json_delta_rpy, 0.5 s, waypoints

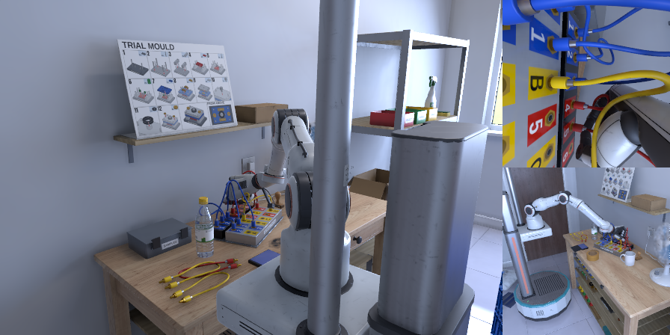R 781 -487 70, 59 -51 -63, 66 75 0, 0, tips 25 55 153, 26 77 156, 9 64 89, -14 60 80, -31 59 72. Base. Camera -335 634 641, 66 -71 -25, -74 -68 0

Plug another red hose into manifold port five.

{"arm": {"position": {"x": -1.2, "y": -0.5, "z": 2.4}, "rotation": {"roll": -0.2, "pitch": -0.1, "yaw": 0.3}, "grip": 0.23, "thumb": {"thumb_x": -2.0, "thumb_y": -26.0, "thumb_z": 1.7}, "index": {"index_x": -3.5, "index_y": 27.1, "index_z": 0.8}, "middle": {"middle_x": 0.0, "middle_y": -2.0, "middle_z": 16.2}, "ring": {"ring_x": 0.6, "ring_y": -3.7, "ring_z": 13.2}, "little": {"little_x": 0.7, "little_y": -3.0, "little_z": 9.8}}, "base": {"forward": 0.1, "left": 0.0, "turn_left": 0.0}}
